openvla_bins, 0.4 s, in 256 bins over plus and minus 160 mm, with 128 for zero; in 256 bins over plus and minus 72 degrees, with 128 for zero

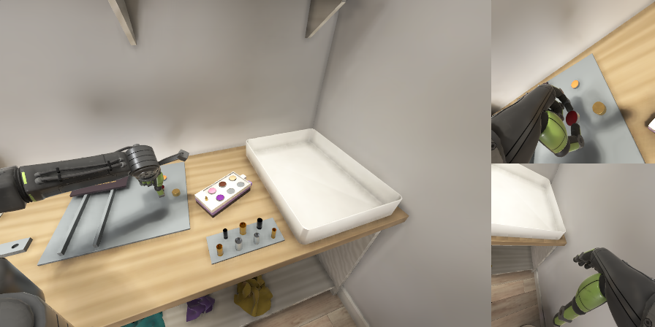R 418 163 284, 0 79 61, 39 -56 73, 96, tips 15 -12 123, 21 106 124, 4 106 125, -13 107 122, -28 104 102. L -290 92 679, -1 80 60, 48 53 -70, 13, tips 17 -27 107, 18 -65 108, 6 -45 62, -10 -41 56, -22 -42 51. Base. Camera 544, 0 -79 -61

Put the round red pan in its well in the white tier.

128 128 128 128 128 128 255 128 128 128 128 128 128 128 128 128 128 128 128 128 128 128 215 117 143 129 127 127 0 128 129 129 128 127 128 128 128 129 128 127 127 128 128 128 128 128 128
